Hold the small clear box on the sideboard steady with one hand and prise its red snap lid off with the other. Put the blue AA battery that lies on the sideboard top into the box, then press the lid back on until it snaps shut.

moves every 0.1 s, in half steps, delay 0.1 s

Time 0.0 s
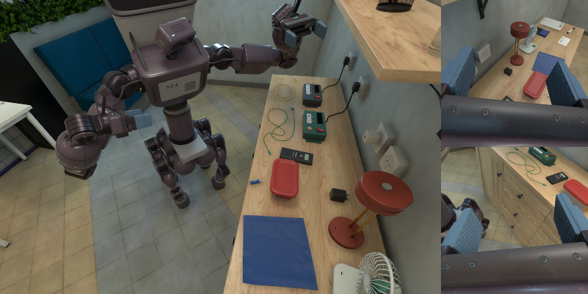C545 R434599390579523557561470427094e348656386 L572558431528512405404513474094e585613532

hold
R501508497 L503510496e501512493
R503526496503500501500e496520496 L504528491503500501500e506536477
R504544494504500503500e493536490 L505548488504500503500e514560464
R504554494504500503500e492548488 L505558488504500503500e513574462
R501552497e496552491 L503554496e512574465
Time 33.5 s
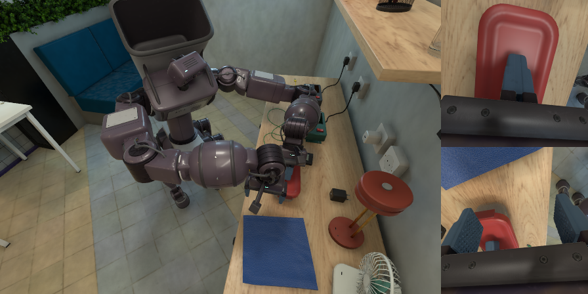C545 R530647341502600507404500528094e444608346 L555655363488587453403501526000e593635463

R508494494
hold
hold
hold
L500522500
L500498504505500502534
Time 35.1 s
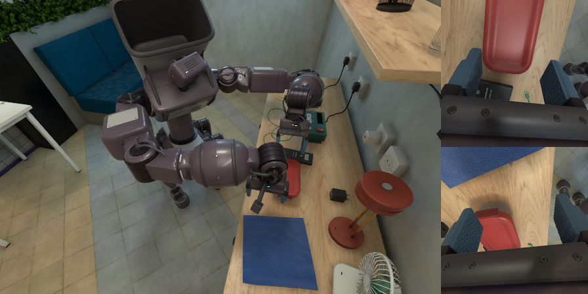C545 R531645341502600507404500528094e444608346 L558637381488588454403501526084e598622477

hold
hold
L501506497
hold
hold
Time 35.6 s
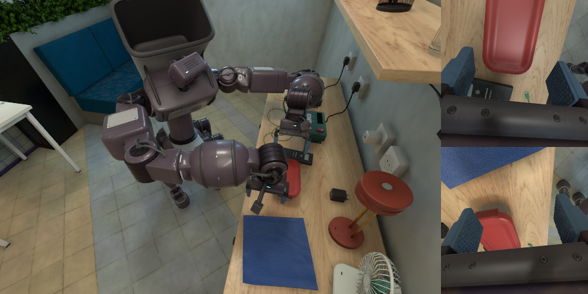C545 R531645340502600507404500528094e444608346 L558637380488588455403500526094e598622477

L500504500
hold
hold
hold
hold
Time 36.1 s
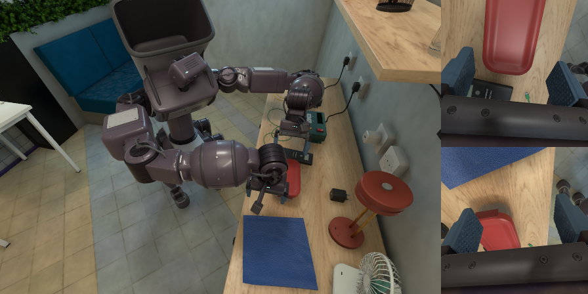C545 R531646340502600507404500528094e444608346 L558638380488588455403500526094e598622477

hold
hold
hold
hold
hold
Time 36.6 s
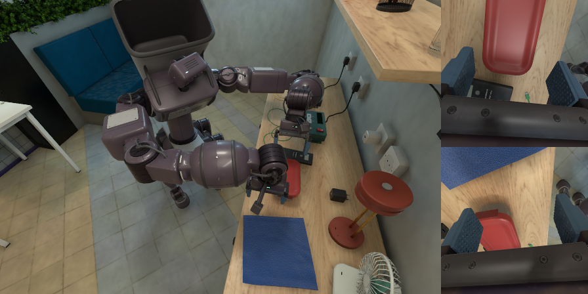C545 R531646340502600507404500528094e444608346 L558638380488588455403500526094e598622477

done
